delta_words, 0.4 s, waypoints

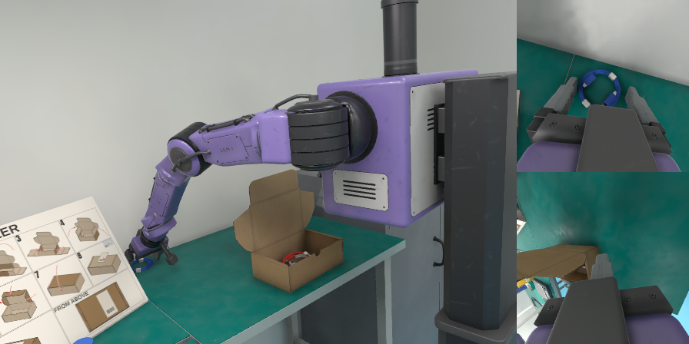R 164 381 1208, -47 85 -22, 59 49 64, 0. L -397 484 1122, -48 73 49, 71 -1 70, 92. Base. Camera 504, -2 21 98, 100 9 0

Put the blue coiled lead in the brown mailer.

R right 0 L up 1 close 32 B500500500
